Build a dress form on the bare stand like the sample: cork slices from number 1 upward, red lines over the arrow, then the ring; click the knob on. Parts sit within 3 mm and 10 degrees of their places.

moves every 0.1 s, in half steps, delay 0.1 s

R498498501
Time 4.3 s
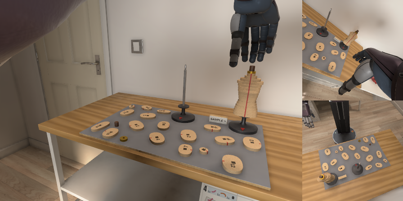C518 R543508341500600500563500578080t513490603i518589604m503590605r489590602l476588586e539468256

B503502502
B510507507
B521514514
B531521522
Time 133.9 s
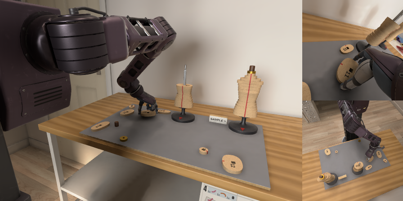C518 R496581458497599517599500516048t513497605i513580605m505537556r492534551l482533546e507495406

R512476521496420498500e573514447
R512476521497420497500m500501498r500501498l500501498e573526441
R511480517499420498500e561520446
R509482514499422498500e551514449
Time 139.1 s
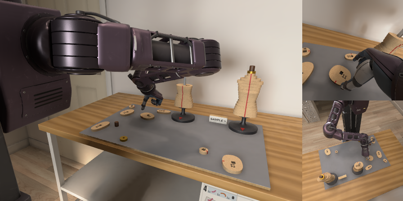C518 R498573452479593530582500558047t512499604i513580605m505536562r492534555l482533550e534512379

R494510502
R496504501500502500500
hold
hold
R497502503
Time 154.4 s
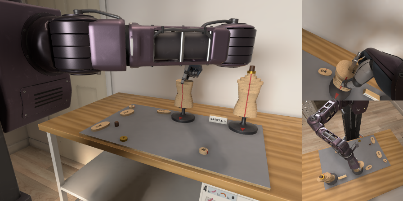C518 R537541453467593517545500590043t512502605i512577606m505538554r491536548l482535543e543502357

R505492496t501500500m500500505r500499503l500499502
R514482491499498498500m500500504r500500503l500500501
R518454493496490493500r500500502l500500501e498476501
R513420500491476484500l501499502e494458521
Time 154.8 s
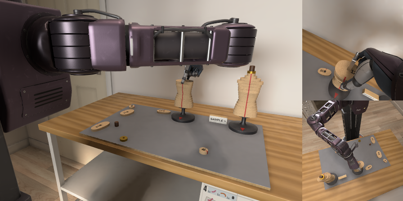C518 R539540452467593517544500590047t513499604i512580606m505536561r491534553l482533547e543502356

R483408514490460472500r500500502
R439430527489448465500l500500502
R402470536492442462500t500505500i501496500r500500501
R382510537496442464500
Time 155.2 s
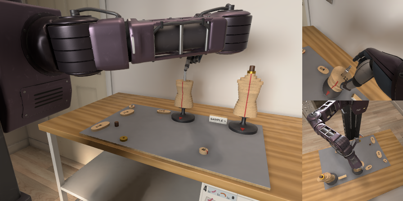C518 R537526454479598505523500597046t513499604i512580606m505536562r491534555l482532549e541494362

R378540532500446466500i500496500
R377560528503448469500t500504500i500496500e479510549
R379570524504450473500t499500500i500501500
R382576521506452476500i500501500
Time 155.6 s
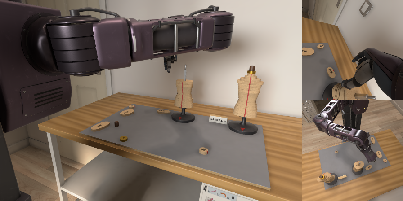C518 R515532460502600500486500599039t513504604i513574606m505536562r491534555l482533550e537494373

R383582520508454478500t500499500i500501500
R388586519509454479500
R391588516510454481500e464538551
R392588515511456483500
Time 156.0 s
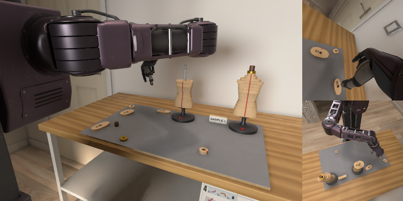C518 R494547465517598507456501590039t513504605i513575606m505536562r491534555l482533550e531500384

R399586514513460484500
R410582511512464487500
R436570507511474491500
R460552502506484495500
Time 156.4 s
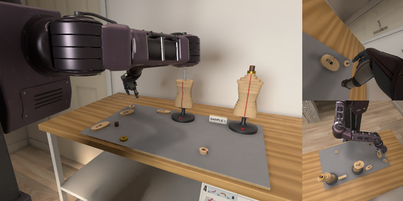C518 R473566468524595521432501573039t513504605i513575606m505536562r491534555l482533550e522511394

R482532500
hold
hold
hold
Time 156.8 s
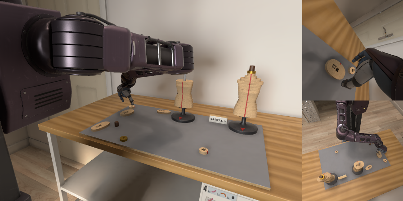C518 R470571469524594524428500570039t513504605i513575606m505536562r491534555l482533550e521514395

R496512498
R493528498
R492548496
R493560498t500504500i500496500
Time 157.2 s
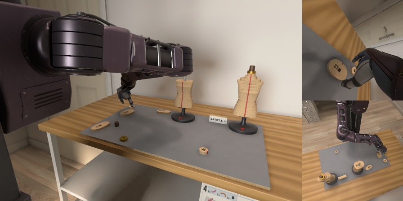C518 R469576468524594524429500570039t513504605i513575606m505536562r491534555l482533550e520517395

R493554498
R496536498t500504500i500496500
R496516498t500504500i500496500
Ri500496500
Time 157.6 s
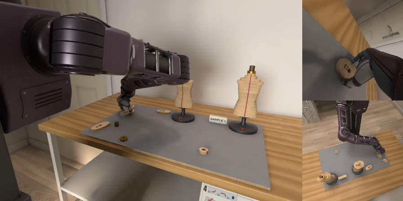C518 R469584468524594524428500570032t513508605i513570606m505536562r491534555l482533550e518522395

Rt500504500i500496500
Rt500499500i500500499
Rt500505500i500495500r500500499l501500499
R497492500500496500500t501511499i501490499m500500498r500500497l501500498e501486502
R497482500500492500500t501514499i501487499m500500497e504476502
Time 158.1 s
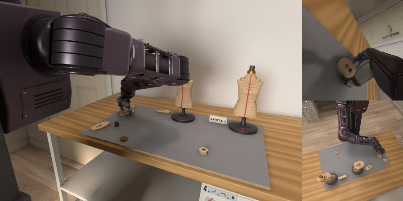C518 R469584468524594524428500570031t513509605i513569605m505536562r491534555l482533550e518522395

R497476500498482501500l501500498
R499478498497470503500t501515498i501485498m500500497r500500498l501500498
R500482500497460503500r500500498
R500486500498456501500m500500497r500500498l500500498
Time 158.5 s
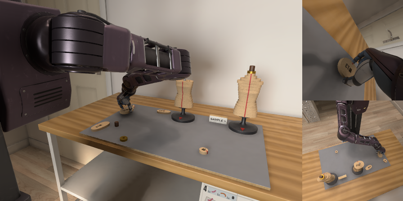C518 R469580468519595526419500559028t513511605i513567605m505536558r492534552l483533547e519515396

R497490500500456500500r500500498l500500498
R496494498500456500500
R497496497502454499500t500514498m500500498r500501498l500501498
R499498496502448499500
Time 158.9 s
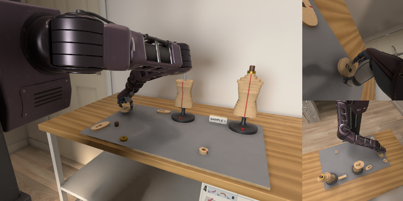C518 R469579468512595530407500537028t513511605i513567605m505536556r492534550l482533545e519514396

R500500497503442500500
R500502497501438502500m500501498r500501498l500501499
R502504499503434500500
R504506499502432499500
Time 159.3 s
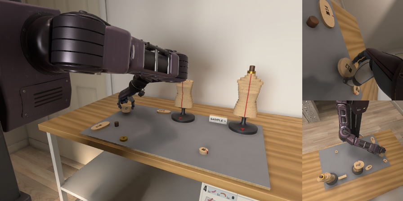C518 R469579468498594533400499496028t512511605i513567605m505537553r492535548l482534543e514522398

R504510502502438499500
R504514502502450499500
R501518502502466499500t500507499i500493499
R499520498500480500500t501500500i500499500
